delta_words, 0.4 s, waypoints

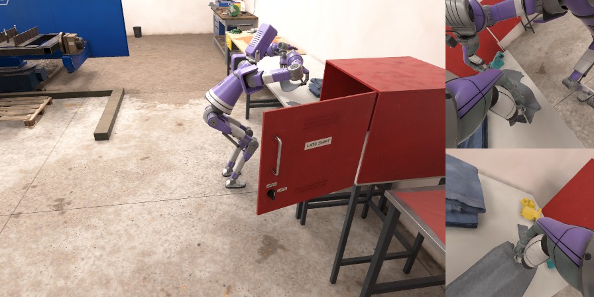R 622 773 2400, 1 100 0, 88 -1 -47, 0, tips 16 43 122, 21 58 125, 4 56 124, -12 53 122. L 500 774 2648, 1 100 -1, -5 1 100, 0, tips 15 -42 123, 21 -55 125, 4 -53 125, -12 -49 122. Base. Camera 1742, 0 50 87, 100 0 0

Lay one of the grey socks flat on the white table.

R left 57 down 31 away 12 cw 16 tipleft 1t501509496i500491497m500498499r500500500 L right 20 down 30 away 40 cw 16 open 1t501488495i499510496m501503499r500499500 B500500500
